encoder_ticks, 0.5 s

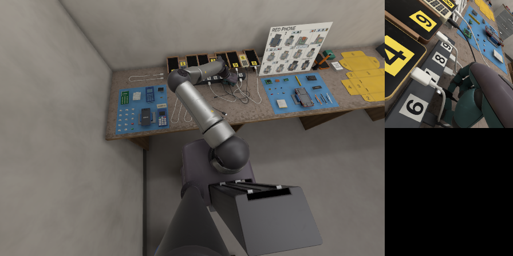R joints -26 88 -65 77 43 41 66, 607 -209 17, 2 -4 -100, -1 -100 4, 5, tips 18 32 107, 18 59 108, 6 45 63, -10 43 56, -22 42 51. Torso joints 733. Base. Camera -1 147 792, 36 -5 -93, -13 -99 0
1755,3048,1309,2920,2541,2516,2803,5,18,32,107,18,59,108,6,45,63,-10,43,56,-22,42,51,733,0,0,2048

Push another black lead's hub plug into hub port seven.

1753,3069,1291,2890,2528,2540,2836,0,19,44,100,21,44,100,6,45,63,-10,43,56,-21,42,50,733,0,0,2048
